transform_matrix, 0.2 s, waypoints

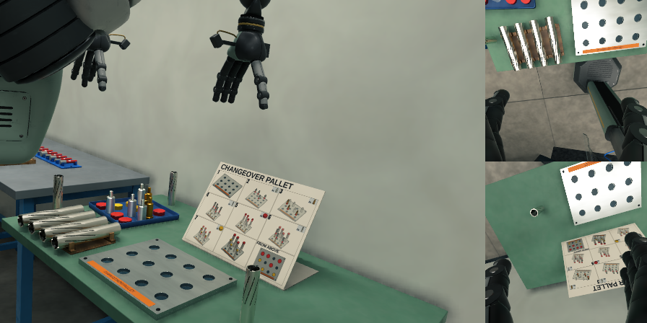R 559 11 504, 0 0 -100, 0 100 0, 126, tips 0 -75 145, 23 74 147, 0 74 147, -23 74 147. L 343 393 493, 0 0 -100, 0 -100 0, 126, tips 0 76 145, 23 -102 130, 0 -74 147, -23 -102 130. Base. Camera -9 -719 524, 62 77 -18, 78 -61 12
right matrix: -1.000 0.000 -0.001 0.559 0.000 1.000 0.000 0.011 0.001 0.000 -1.000 0.504; gripper: 0.126; thumb: 0.000 -0.075 0.145; index: 0.023 0.074 0.147; middle: 0.000 0.074 0.147; ring: -0.023 0.074 0.147
left matrix: 1.000 0.000 -0.001 0.343 0.000 -1.000 0.000 0.393 -0.001 0.000 -1.000 0.493; gripper: 0.126; thumb: 0.000 0.076 0.145; index: 0.023 -0.102 0.130; middle: 0.000 -0.074 0.147; ring: -0.023 -0.102 0.130
base: 0.000 0.000 0.000

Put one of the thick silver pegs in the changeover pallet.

right matrix: -1.000 0.000 -0.001 0.562 0.000 1.000 -0.001 0.014 0.001 -0.001 -1.000 0.504
left matrix: 1.000 0.001 -0.001 0.345 0.001 -1.000 -0.001 0.396 -0.001 0.001 -1.000 0.491; index: 0.023 -0.103 0.129; ring: -0.023 -0.103 0.129
base: 0.035 0.106 -0.030
